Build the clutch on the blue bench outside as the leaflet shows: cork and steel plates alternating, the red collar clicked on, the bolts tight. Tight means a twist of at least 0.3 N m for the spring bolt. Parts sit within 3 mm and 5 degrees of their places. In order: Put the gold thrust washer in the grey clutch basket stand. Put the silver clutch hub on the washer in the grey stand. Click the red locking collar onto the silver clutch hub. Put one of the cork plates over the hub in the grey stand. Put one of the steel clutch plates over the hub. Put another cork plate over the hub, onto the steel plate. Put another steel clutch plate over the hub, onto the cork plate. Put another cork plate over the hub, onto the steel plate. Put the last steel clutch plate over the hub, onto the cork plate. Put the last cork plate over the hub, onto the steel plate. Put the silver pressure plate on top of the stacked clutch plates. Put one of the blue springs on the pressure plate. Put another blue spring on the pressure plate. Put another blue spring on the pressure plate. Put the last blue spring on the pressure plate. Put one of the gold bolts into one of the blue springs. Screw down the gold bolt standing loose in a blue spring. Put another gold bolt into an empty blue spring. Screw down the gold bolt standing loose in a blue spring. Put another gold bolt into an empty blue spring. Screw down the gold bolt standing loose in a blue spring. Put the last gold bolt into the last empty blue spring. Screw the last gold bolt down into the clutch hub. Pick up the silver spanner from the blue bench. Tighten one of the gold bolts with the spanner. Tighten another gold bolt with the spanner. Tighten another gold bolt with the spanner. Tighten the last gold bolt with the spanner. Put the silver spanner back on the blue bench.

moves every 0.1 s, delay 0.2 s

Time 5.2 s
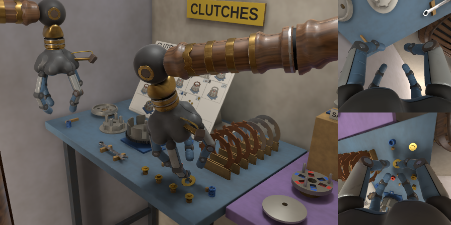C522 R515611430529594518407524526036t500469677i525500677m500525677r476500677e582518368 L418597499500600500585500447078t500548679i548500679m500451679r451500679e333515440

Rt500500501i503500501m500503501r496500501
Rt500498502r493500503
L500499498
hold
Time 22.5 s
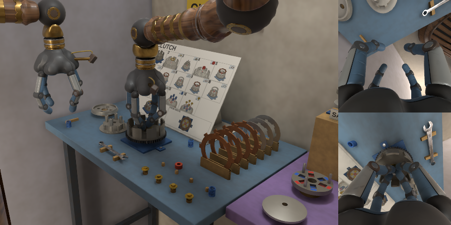C522 R486609491499600500413499549003t500490673i517500679m504512674r478502680e537513403 L418597499500600500585500447078t500548679i548500679m500451679r451500679e333514440

R500490499
R500482499
R501476499
R501478498r519499489
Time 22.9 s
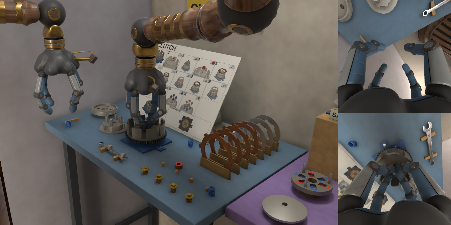C522 R486607491499600500413499549004t500488675i517499679m502512674r478501680e539512403 L418597500500600500585500447078t500548679i548500679m500451679r451500679e333515440

R500486497
R499493498
R500497499
hold
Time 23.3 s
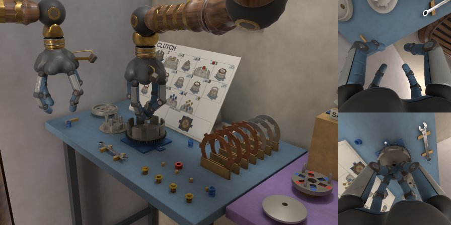C522 R486600491499600501413499549000t500491673i517499679m500507672r478501680e541510403 L418597499500600500585500447078t500548679i548500679m500451679r451500679e333514440

hold
hold
Rt500498501i486501492m500501501r515499492
Rt500493504i495501497m500510505r505499497
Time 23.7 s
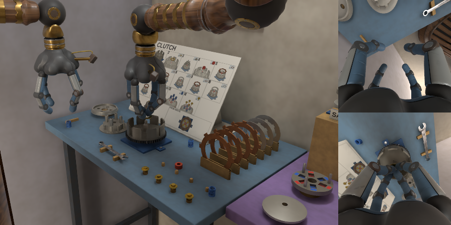C522 R486600491499600500413499549000t500491673i517499679m500507672r478501680e541510403 L418597499500600500585500447078t500548679i548500679m500451679r451500679e333514440

Rt500493504
Rt500499500i488501493m500501500r512499493
Rt500507496i482500490m500490495r519499490
Ri481500489m500489494
hold
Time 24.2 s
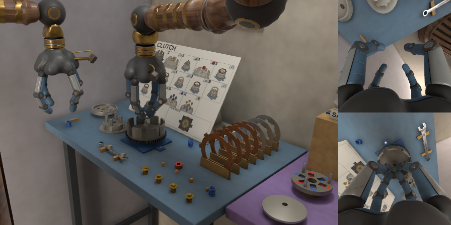C522 R486600491499600500413499549008t500486676i518500679m500513675r478501679e541510403 L418597499500600500585500447078t500548679i548500679m500451679r451500679e333514440

Ri481501489m500497498
Rr519499489
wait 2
Rt500499501i485501492m500501501r516499492
Rt500493504i494501497m500509505r506499497
Ri495501497m500510505
Rt500499500i489501494m500502501r511499494
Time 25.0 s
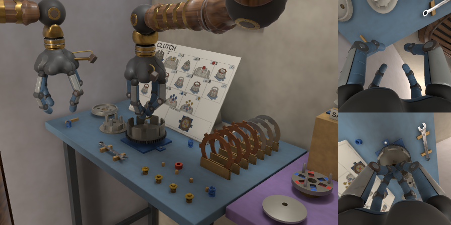C522 R486600491499600500413499549000t500489674i518499679m500508672r478501679e541510403 L418597499500600500585500447078t500548679i548500679m500451679r451500679e333514440

Rt500507496i482501490m500492495r518499490
Ri481501489m500489493r519499489
Rm500493495
Rm500497498
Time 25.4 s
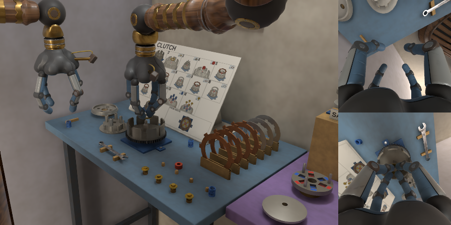C522 R486600491499600500413499549000t500489674i518499679m500509673r478501679e541510403 L418597499500600500585500447078t500548679i548500679m500451679r451500679e333514440

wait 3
Rt500499501i484501492m500501501r515499492
Rt500493504i493501497m500509506r506499497
Ri494501497m500510505r505499497
Rt500499500i489501493m500502501r511499494
Rt500506496i482501489m500491494r518499490
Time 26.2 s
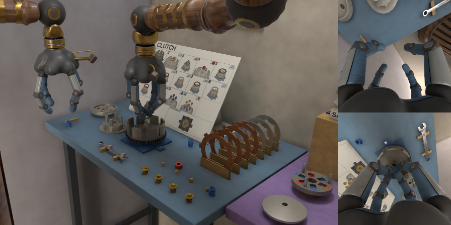C522 R486600491499600500413499549005t500487676i518499680m500512675r478501679e541510403 L418597499500600500585500447078t500548679i548500679m500451679r451500679e333514440

Rt500507496i481501489m500489494r519499490
hold
Rm500497498
Rm500498499
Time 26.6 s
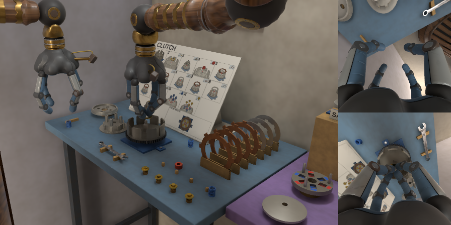C522 R486600491499600500413499549000t500490674i518499679m500507671r478501679e541510403 L418597499500600500585500447078t500548679i548500679m500451679r451500679e333514440

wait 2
Rt500501499i482501490r518499490
Rt500495503i491501496m500507504r509499496
Rt500493503i495501497m500510505r506499497
Rt500496503i492501496m500507504r508499496
Rt500503498i485501492m500496498r515499492
Rt500508496i481501489m500489494r519499490
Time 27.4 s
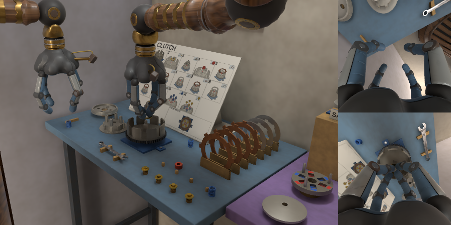C522 R486600491499600500413499549010t500485677i518499679m500515676r478501679e541510403 L418597499500600500585500447078t500548679i548500679m500451679r451500679e333514440

hold
Rt500503498m500495497
Rt500499500i485501491m500501500r516499491
Rt500493504i494501497m500509505r506499497
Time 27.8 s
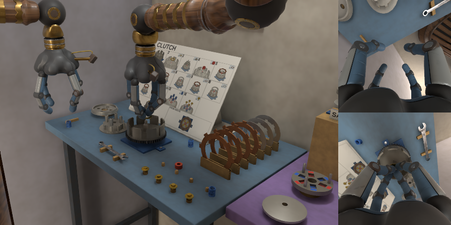C522 R486600491499600500413499549000t500491674i518499679m500507672r478501679e541510403 L418597499500600500585500447078t500548679i548500679m500451679r451500679e333514440

Rt500493504i495501497m500510505
Rt500499501i489501494m500502501r512499494
Rt500506496i482501490m500492495r518499490
Rt500508495i481501489m500489493r519499489
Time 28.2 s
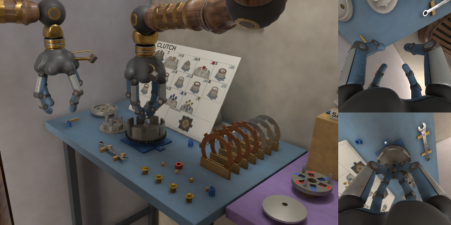C522 R486600491499600500413499549010t500485677i518499679m500515676r478501679e541510403 L418597499500600500585500447078t500548679i548500679m500451679r451500679e333514440

Rt500505497m500492496
Rt500502499m500497498
Rm500498499
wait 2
Rt500499501i485501492m500501501r515499492
Rt500493504i494501497m500509505r506499497
Rm500510505r505499497
Rt500499500i489501494m500502501r511499494
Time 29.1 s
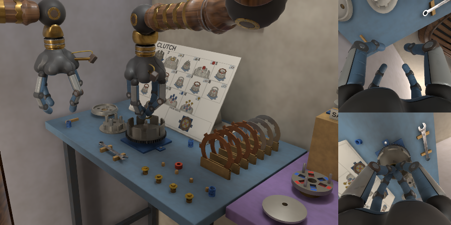C522 R486600491499600500413499549000t500490674i518499679m500508672r478501679e541510403 L418597499500600500585500447078t500548679i548500679m500451679r451500679e333514440

Rt500506496i482501490m500492495r518499490
Rt500508496i481501489m500489494r519499490
hold
Rt500502499m500497498
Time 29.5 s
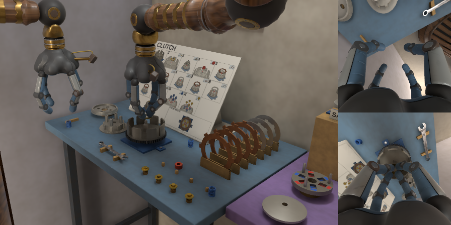C522 R486600491499600500413499549001t500489674i518499679m500509673r478501679e541510403 L418597499500600500585500447078t500548679i548500679m500451679r451500679e333514440

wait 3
Rt500499501i484501492m500501501r515499492
Rt500493504i494501497m500509505r506499497
Rm500510505r505499497
Rt500499500i489501493m500502501r511499494
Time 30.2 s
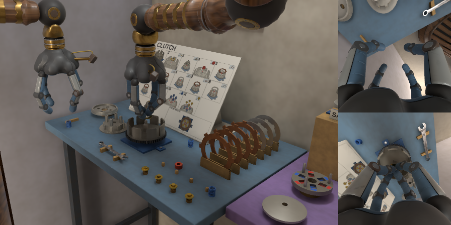C522 R486600491499600500413499549000t500490674i518499679m500508672r478501679e541510403 L418597499500600500585500447078t500548679i548500679m500451679r451500679e333514440

Rt500506496i482501489m500492495r518499490
Rt500507496i481501489m500489494r519499490
hold
Rm500497498
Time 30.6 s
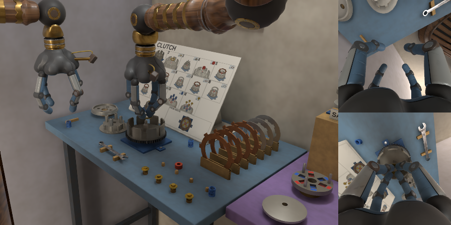C522 R486600491499600500413499549001t500489674i517499679m500509673r478501679e541510403 L418597499500600500585500447078t500548679i548500679m500451679r451500679e333514440

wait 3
Rt500499501i485501492m500501501r516499492
Rt500493504i494501497m500509505r507499497
Ri495501497m500510505r506499497
Rt500499500i489501494m500502501r511499494
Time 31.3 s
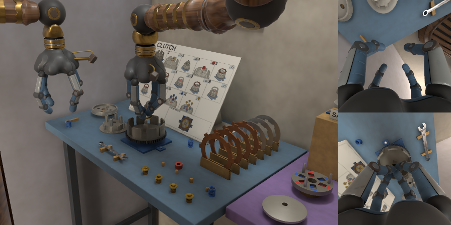C522 R486600491499600500413499549001t500488675i518499679m500509673r478501679e541510403 L418597499500600500585500447078t500548679i548500679m500451679r451500679e333514440

Rt500506496i482501490m500492495r518499490
Rt500508496i481501489m500489494r519499490
hold
Rt500502499m500497499
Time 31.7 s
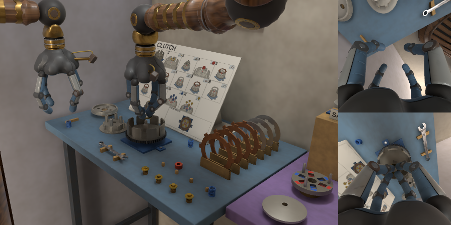C522 R486600491499600500413499549000t500490674i518499679m500508671r478501679e541510403 L418597499500600500585500447078t500548679i548500679m500451679r451500679e333514440

hold
R500499499500501500500
R500501499500507500500
R500503498500514500500e495500502
R500505498500517499500t500496502i489501494m500505502r511499494
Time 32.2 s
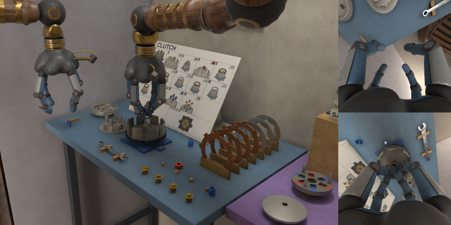C522 R486600491499600500414499551000t500490674i518499679m500507672r478501679e540511403 L418597499500600500585500447078t500548679i548500679m500451679r451500679e333514440

R501505499500516499500t500493504i494501497m500510505r505499497
R501506499500510500500
R501506498t500500499i488501494m500500501r511499494
R500504498t500507496i482501490m500490495r518499491
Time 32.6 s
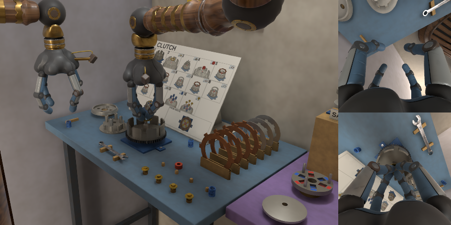C522 R486602491500600500428500569008t500486676i518499679m500513675r478501679e539512403 L418597499500600500585500447078t500548679i548500679m500451679r451500679e333514440

Ri481501489m500489493r519499490
Rm500492495
Rt500502499m500497498
hold
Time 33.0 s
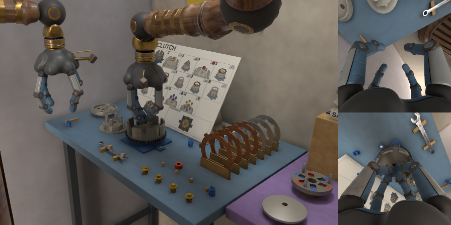C522 R486604491500600500428500570000t500490674i518499679m500507671r478501679e539512403 L418597499500600500585500447078t500548679i548500679m500451679r451500679e333514440

Rt500499501i485501492m500501501r515499492
Rt500497502i488501494m500504503r512499494
Rt500492505i500501500m500511507r504499500
R500500498r505499499
R500501498i500501499r505499499
R500506498r505499499
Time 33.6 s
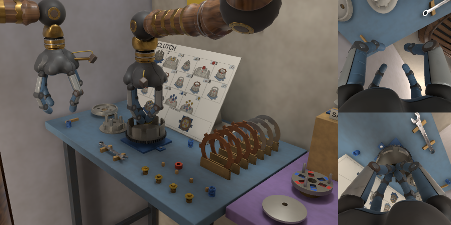C522 R486604491500600500428500570009t500485677i518499680m500514676r479500680e539513403 L418597499500600500585500447078t500548679i548500679m500451679r451500679e333514440

R501510499t500498501r505499498
R501511498t500499500
R499512497r503500498
R499510497r504500498
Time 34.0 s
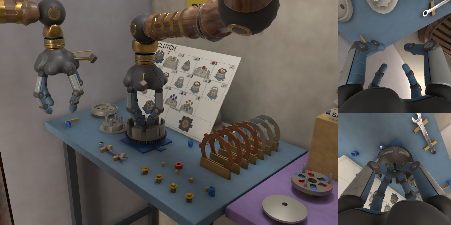C522 R486607491500600500429500570016t500482679i518500679m500518678r481500680e537514402 L418597499500600500585500447078t500548679i548500679m500451679r451500679e333514440

R500509497
Rt500501500r505501497
Rm499499500
Rr506502496
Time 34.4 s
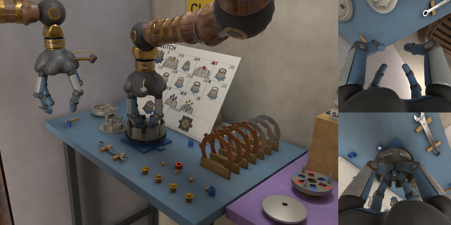C522 R486611491500600500428500570017t500481679i518500679m500518679r480499680e535515402 L418597499500600500585500447078t500548679i548500679m500451679r451500679e333514440

hold
Rt500498500i503500501m499503501r504502497
Rt500491500i510500501m499509501r498502497
Rt500490499i512500500m499511500r497502496
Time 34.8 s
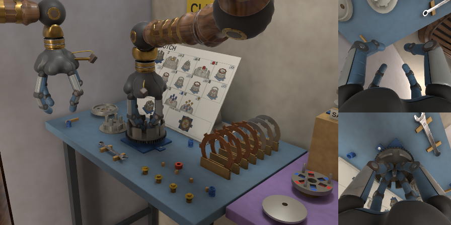C522 R486611491500600500428500570017t500482679i518500678m500518679r479499680e535515402 L418597499500600500585500447078t500548679i548500679m500451679r451500679e333514440

Rt500494500m499511501r496501497
Rt500499500i507500501m500504500r496500500
Rr496499503
Ri507499503m501503501
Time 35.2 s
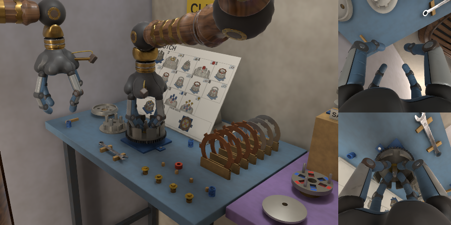C522 R486612491500600500429500570034t500473679i523501676m499526678r477501676e536515402 L418597499500600500585500447078t500548679i548500679m500451679r451500679e333514440

R499493498i508499504r496498503
R499486498i508498504m502503501r496498502 L501499499500501500500
R499476498i507498503r498499501 L506500501500505500500
R501469497i501499500m500499500r500501500e510488504 L512501504501510500500
